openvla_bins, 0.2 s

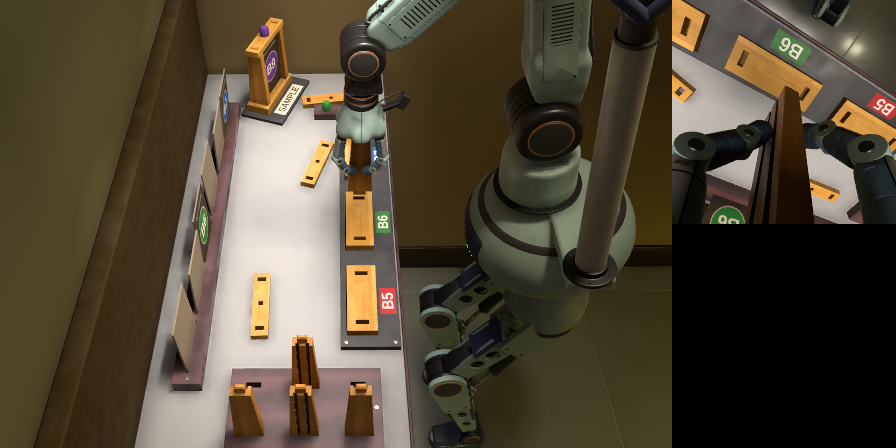R 44 -110 1299, 1 67 74, 1 74 -67, 18, tips 0 -19 147, 13 9 145, -13 9 145. Base. Camera 1095, -1 -66 -75

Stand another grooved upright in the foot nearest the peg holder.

129 105 166 129 128 128 5 128 128 128 128 128 128 128 128 128 128 128 128
